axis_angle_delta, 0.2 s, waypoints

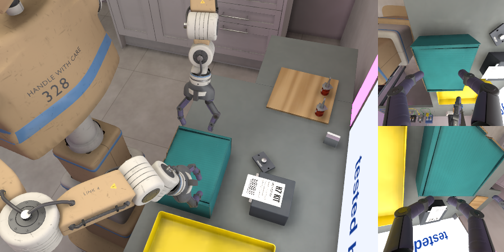R 463 -50 152, 16 48 -86, -39 83 39, 27, tips 0 -22 146, 0 21 146. L 379 133 172, 3 -34 -94, 100 10 0, 71, tips 0 44 146, 0 -44 147. Base. Camera 666 -408 985, -30 52 -80, 91 42 -7

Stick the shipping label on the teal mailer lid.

right position: 2.0 1.8 -0.2; rotation: 0.27 0.24 -0.93 18.4; gripper: 2.7; thumb: 0.0 -0.1 0.0; index: 0.0 0.0 0.0
left position: 0.2 0.3 0.0; rotation: 0.92 -0.14 0.36 0.1; gripper: 7.1; thumb: 0.0 0.0 0.0; index: 0.0 0.0 0.0
base: 0.0 0.0 0.0
